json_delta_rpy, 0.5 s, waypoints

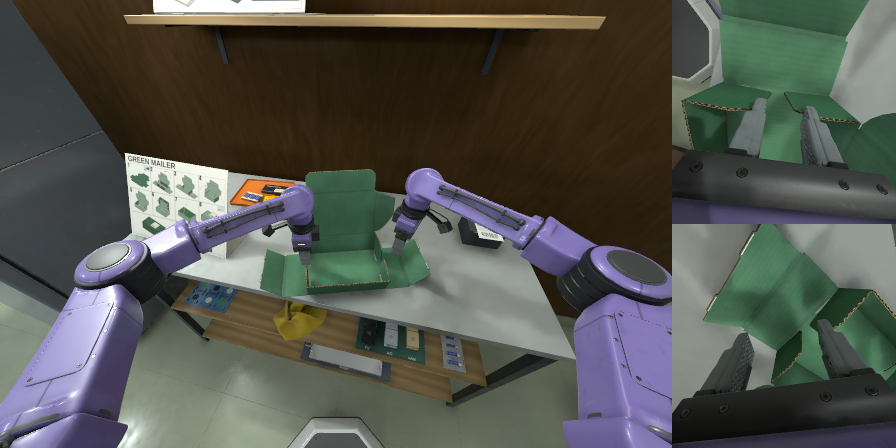R 575 -198 117, -1 5 -100, -82 57 3, 71. L 556 92 86, 2 0 -100, 100 6 2, 39. Base. Head 0 44. Camera 125 -1 627, 72 0 -69, 0 -100 0

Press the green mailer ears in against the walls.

{"right": {"position": {"x": -2.4, "y": 17.6, "z": -3.9}, "rotation": {"roll": -0.6, "pitch": 0.1, "yaw": 13.3}, "grip": 0.83}, "left": {"position": {"x": 4.4, "y": 2.2, "z": -16.3}, "rotation": {"roll": 0.1, "pitch": 1.2, "yaw": 0.0}, "grip": 0.45}, "base": {"forward": 0.1, "left": 0.0, "turn_left": 0.0}}
